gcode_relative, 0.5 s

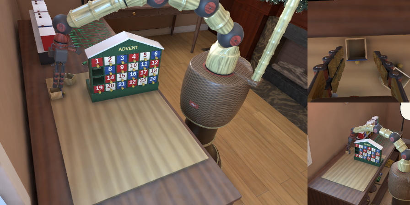R 749 -471 104, 24 -7 -97, -31 -95 -1, 59. Camera 1095 444 778, -58 -48 -65, -70 70 11

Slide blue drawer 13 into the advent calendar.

G91 G1 X11.2 Y0.5 Z-22.9 A-0.4 B0.0 C0.5 S59.3
